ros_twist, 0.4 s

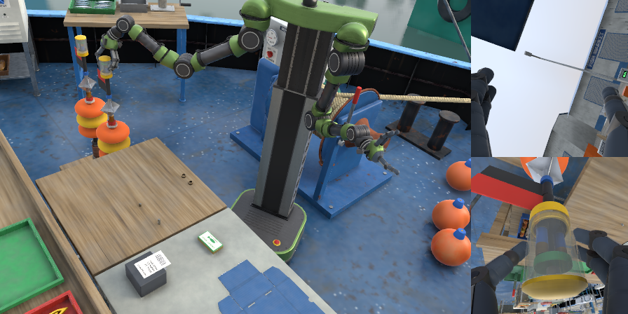R 333 -883 1198, 43 2 -90, -1 100 1, 49, tips 0 -32 144, 12 35 146, -12 34 146. L 403 523 1298, 59 55 59, 43 40 -81, 126, tips 0 75 145, 12 -74 147, -12 -74 147. Base. Camera 1775 412 2178, -73 -28 -63, -43 90 10

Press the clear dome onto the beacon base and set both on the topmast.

right_twist: {linear: {x: 0.000, y: 0.002, z: -0.001}, angular: {x: 0.01, y: -0.01, z: -0.69}}
right_gripper: {position: 0.034}
right_thumb: {thumb_x: 0.000, thumb_y: -0.006, thumb_z: 0.003}
right_index: {index_x: 0.000, index_y: 0.003, index_z: 0.001}
right_middle: {middle_x: 0.000, middle_y: 0.004, middle_z: 0.002}
left_twist: {linear: {x: 0.000, y: 0.000, z: 0.000}, angular: {x: 0.00, y: 0.00, z: 0.00}}
left_gripper: {position: 0.126}
left_thumb: {thumb_x: 0.000, thumb_y: 0.000, thumb_z: 0.000}
left_index: {index_x: 0.000, index_y: 0.000, index_z: 0.000}
left_middle: {middle_x: 0.000, middle_y: 0.000, middle_z: 0.000}
cmd_vel: {linear: {x: 0.000, y: 0.000}, angular: {z: 0.000}}
